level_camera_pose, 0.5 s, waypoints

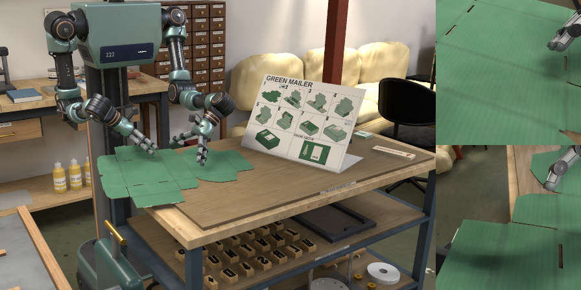R -272 585 1670, 58 70 41, 54 5 -84, 126, tips 0 -102 126, 12 101 129, -12 102 129. L -121 593 1570, -61 70 -37, -56 -4 83, 126, tips 0 102 126, 12 -102 129, -12 -102 129. Base. Camera 636, 0 33 94, 100 0 0
R432646667558570541554505416126t500500500i500500500m500500500 L470648642439570463444496583126t500500500i500500500m500500500 B500500500

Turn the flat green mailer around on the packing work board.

R445646642558570541553504416126i500501499m500499501 L465648670439571465447496584126
